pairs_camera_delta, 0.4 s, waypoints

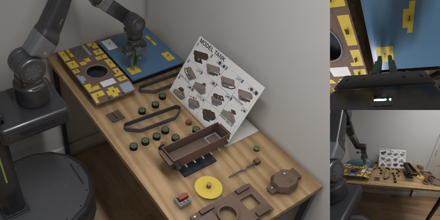R -148 -222 2031, -6 74 67, 83 -33 44, 17. Base. Camera 2102, 5 -73 -68

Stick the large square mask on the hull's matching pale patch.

position x=-1 y=+15 z=+15 rotation rx=+0.2 ry=+0.2 rz=-0.2 | base forward=+0 left=+0 turn_left=+0.0
